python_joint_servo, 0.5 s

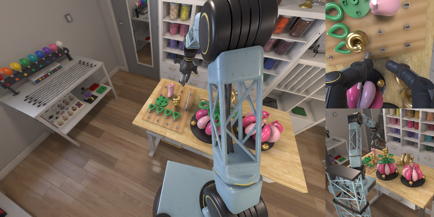R joints -31 33 -18 92 10 56 33, 736 219 250, 2 -2 -100, 93 -38 2, 23, tips 0 -25 176, 30 122 159, 0 22 178, -30 125 157. Torso joints 635. Base. Camera 13 220 849, 59 14 -79, 22 -97 0
arm.servo_j([-0.545, 0.572, -0.313, 1.607, 0.177, 0.976, 0.570])
arm.gripper.move(0.023)
arm.move_thumb(0.000, -0.025, 0.176)
arm.move_index(0.030, 0.122, 0.159)
arm.move_middle(0.000, 0.022, 0.178)
arm.move_ring(-0.030, 0.125, 0.157)
torso.move(0.635)
base.move(0.000, 0.000, 0.000)

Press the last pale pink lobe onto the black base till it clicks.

arm.servo_j([-0.589, 0.712, -0.245, 1.421, 0.179, 1.014, 0.485])
arm.move_thumb(0.000, -0.024, 0.176)
arm.move_index(0.030, 0.125, 0.157)
